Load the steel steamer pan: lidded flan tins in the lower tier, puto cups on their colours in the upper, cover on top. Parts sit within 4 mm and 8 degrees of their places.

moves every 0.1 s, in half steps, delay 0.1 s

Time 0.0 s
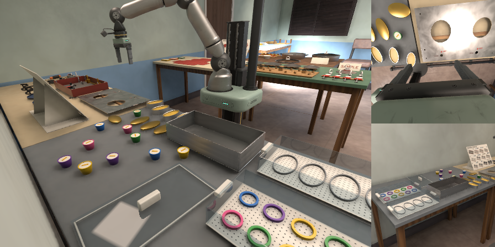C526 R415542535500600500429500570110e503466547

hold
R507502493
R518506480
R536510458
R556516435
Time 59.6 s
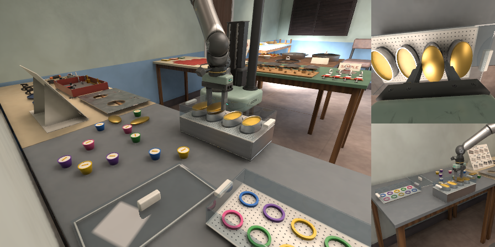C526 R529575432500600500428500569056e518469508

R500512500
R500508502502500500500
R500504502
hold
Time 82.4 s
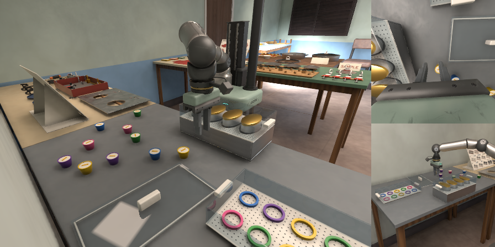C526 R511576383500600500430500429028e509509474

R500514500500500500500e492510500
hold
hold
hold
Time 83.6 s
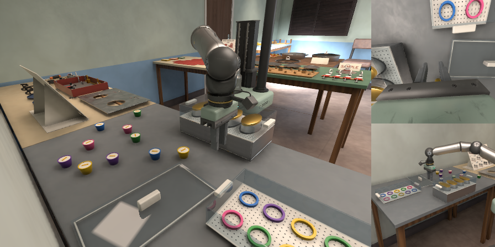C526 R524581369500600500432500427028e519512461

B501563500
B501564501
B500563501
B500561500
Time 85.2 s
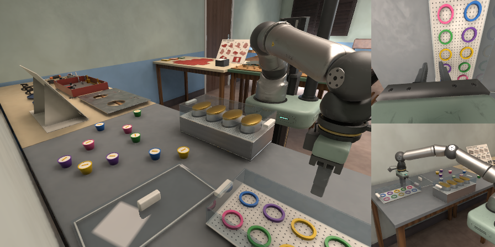C526 R568581327500600500432500427028e565512417

R498510498
R496520499
R496530499
R498538500
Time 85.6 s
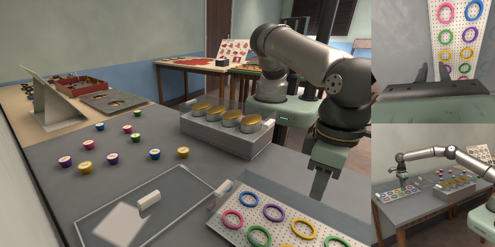C526 R567584327500600500432500427028e564513417

R500550500
R500556500
R500544500
R500530500
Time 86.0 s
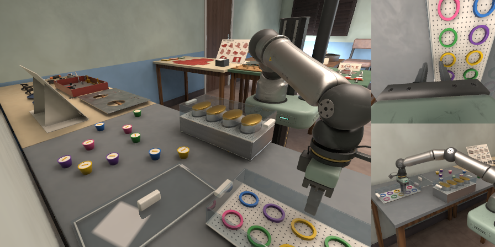C526 R567593327500600500432500427028e563517415

R500514500
hold
hold
hold
hold
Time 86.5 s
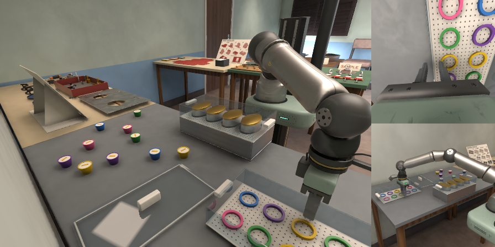C526 R567597327500600500432500427028e563518415

R500500500500500500472
hold
hold
hold
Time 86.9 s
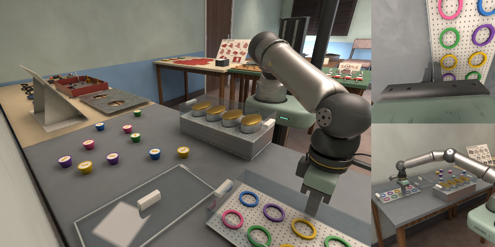C526 R567597327500600500432500427004e563518415

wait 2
R500482500
R500460500
R497426507
R497398517e495446527
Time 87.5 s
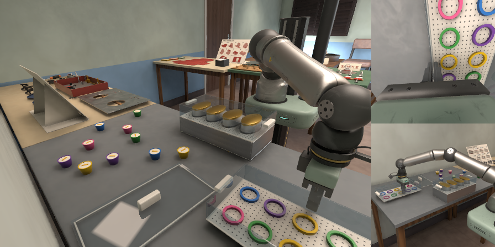C526 R567592327501600501432501427004e564517415

R493386536
R491394557
R488412582
R486432599496500501500
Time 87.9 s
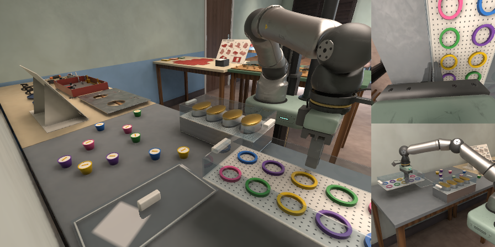C526 R566569337500600500432500427004e561502424

R484454612e470414610
R484470620498502502500e478424613
R482484622498502502500
R482492622
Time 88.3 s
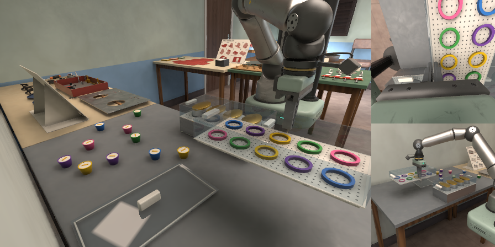C526 R562560362500600498431499427004e555483448

R482496622498500502500
R482496622
R485496624498500500500e535448609
R484496620e545454607
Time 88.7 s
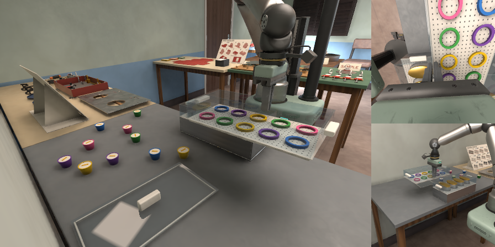C526 R558559389499600497432497427004e558470472

R484496610498502502500e563456589
R487498597498502502500e570462573
R488498590e563472569
R486498589498500502500e532490577
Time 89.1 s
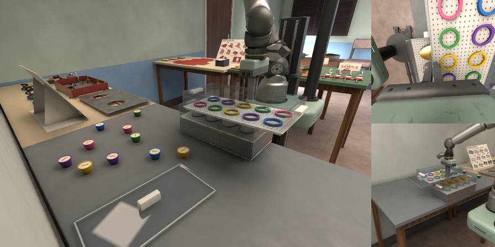C526 R555558412499600496431497427004e570461492

R487498586e491512596
R487500584496500501500e477526605
R486504582e492526598
R489510568
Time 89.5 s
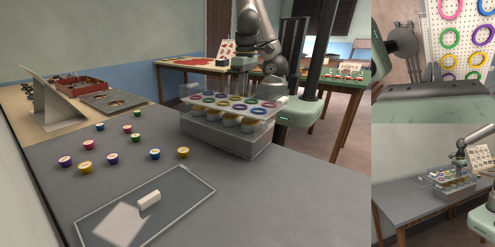C526 R552559431499600495431495427004e571462512

R494514540
R497510517
R499504504
hold
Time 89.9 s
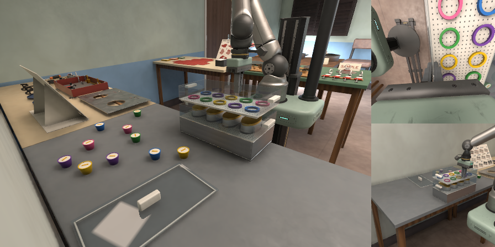C526 R551561439499600495431495427004e571465522

hold
R500498500496502503500
hold
hold
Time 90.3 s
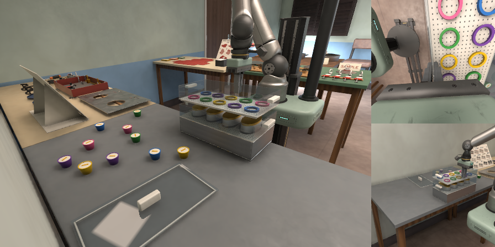C526 R551562440498600494431495428004e571465523

R500502498
R498508498
R498512500
R500510500
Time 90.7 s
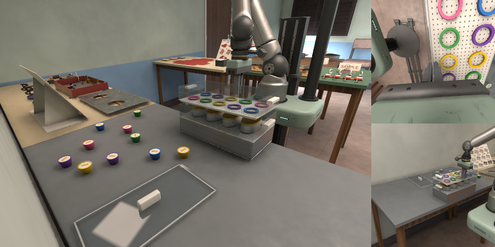C526 R550563440498600494431495428004e571465522

R501506504
R499502506500500502500
R499502504502500502500
R498504500504500499500
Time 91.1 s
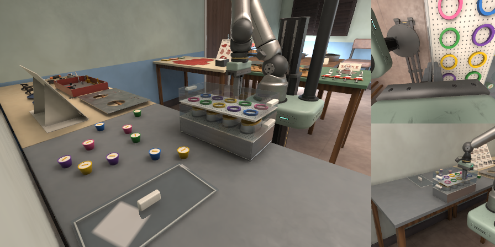C526 R550565441498600495431495428004e571464522

R499506496506500499500
R499504496506500499500
hold
hold
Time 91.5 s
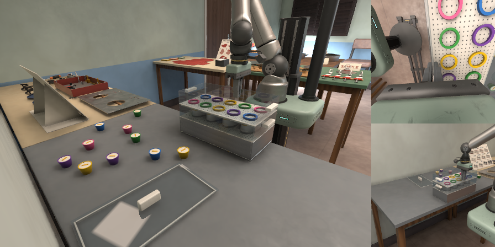C526 R550566440500600500431500428004e569464517

hold
hold
R500502500500500500516
hold
hold
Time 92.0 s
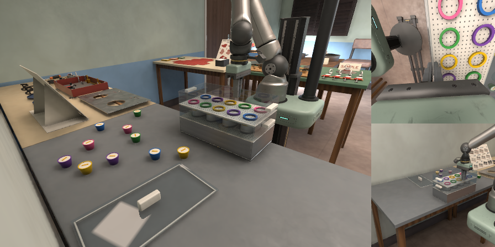C526 R550566440500600500431500428005e569464517

hold
hold
hold
R500482500
R498460498
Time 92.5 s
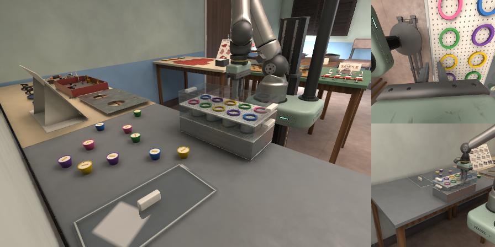C526 R550566440500600500431500428020e569464517

R493428495500502500500
R485408487498508498500
R458420464495522495500
R428450439492534491535
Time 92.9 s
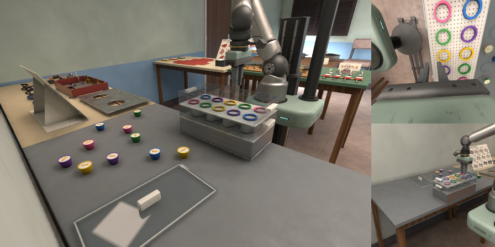C526 R549552439500600499429499430020e571464522

R411486425488542492500
R407514423486546493500
R404526420487546495500
R401528418485546495500e422538447
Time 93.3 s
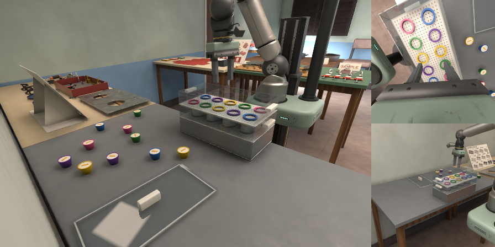C526 R533546426504600492413500450055e564464509

R402528420485546497500e425544452
R400530423485546499500e434546448
R402530420484546501500
R400528421482546502500
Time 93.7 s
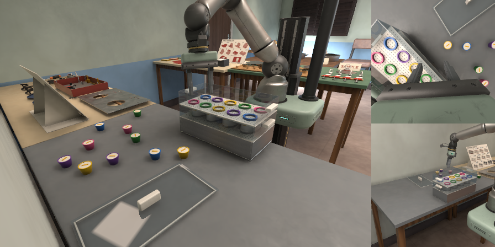C526 R512552408504598480401500483055e548474496

R399528419484546501500
R398530421484546503500
R398530421485546505500e463552432
R398532423485546507500e467556429
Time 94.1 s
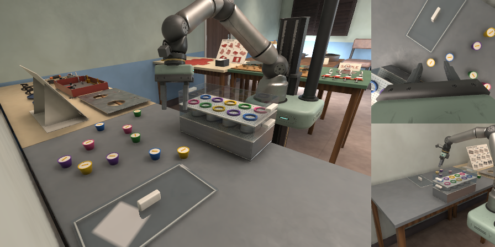C526 R487559388493594468402500522055e538484482

R401542425486546509500e474560422
R403548428486544509500
R409562433488540509500
R420574441489536508500
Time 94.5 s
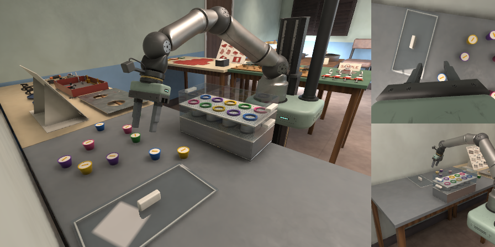C526 R468566374479591464413500550055e532498465

R444580456493526507500
R466578474497516507500
R483562489499508504500
R495540497
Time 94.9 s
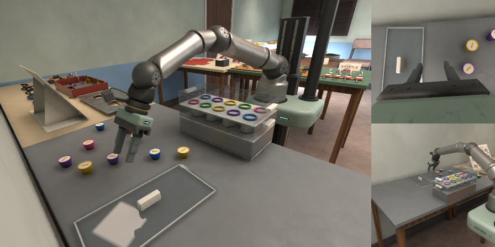C526 R454581362467587465427500569055e530514451

R500516500
hold
hold
R500500500
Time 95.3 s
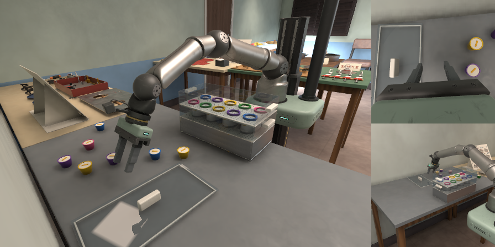C526 R452588362465587465429499570055e529516450

B500499500
B500493500
B500482500
B500470500
B500459500
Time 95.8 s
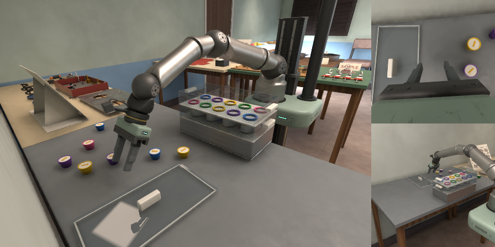C526 R450588364465587465429499570055e527516452

B500450500
B500443500
B499439500
B499438501
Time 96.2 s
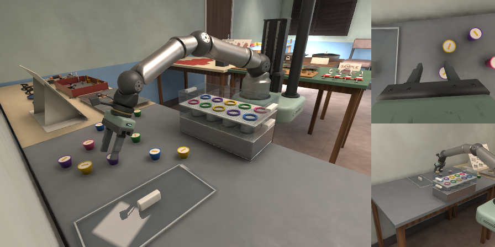C526 R437588376465587465429499570055e511516467

R500500500 B500439501
B500442500
B499447500
B499456500
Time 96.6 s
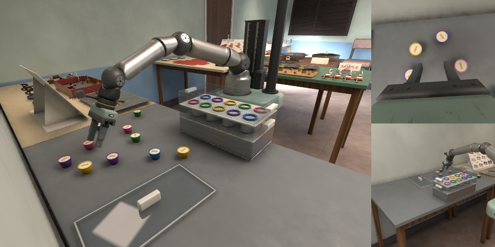C526 R415589398465587465429499570055e492516486

B500466500
B500477500
B500489500
hold
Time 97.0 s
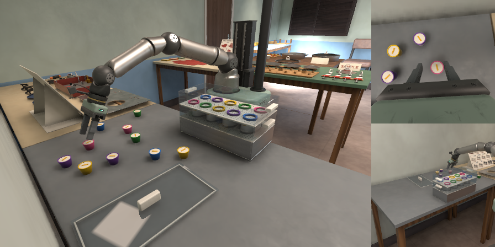C526 R404589409465587465429500570055e481516498

hold
hold
hold
R497506505
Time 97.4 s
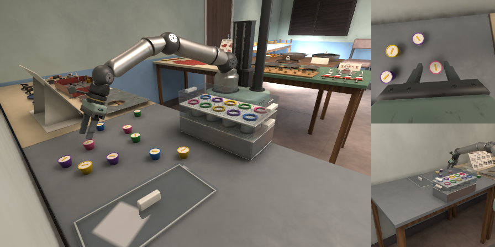C526 R404589409465587465429499570055e480516498

R495512507498500500500
R497520507
R498524502
R498532500
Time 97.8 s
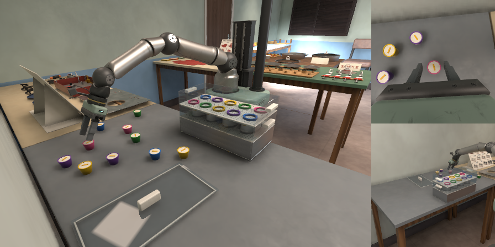C526 R403591410465586464429500570055e480517499

R500536500
R500530500
R500518500
R500508500
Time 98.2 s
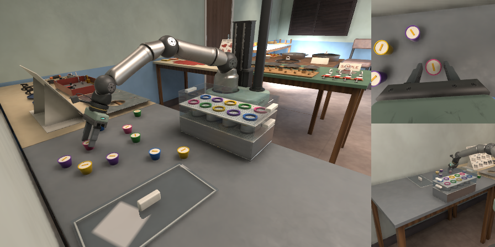C526 R403598411465586464429500570055e479520498

hold
R500500500
hold
R500498500500500500483
R500500500
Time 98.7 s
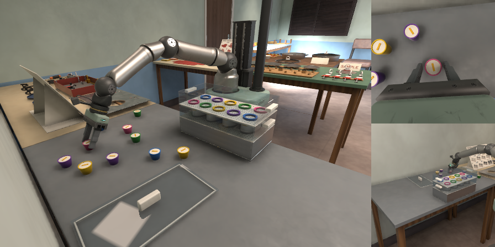C526 R403599411465586464429500570055e479521498

hold
hold
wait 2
R502484500
R509464502500502500500
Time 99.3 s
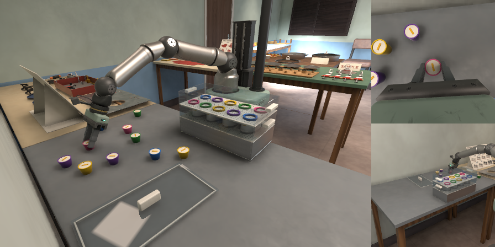C526 R403599411465586464429500570039e479521498

R530438508500510500500
R554424515500516498500
R576420521500522500500
R589428524502526500500
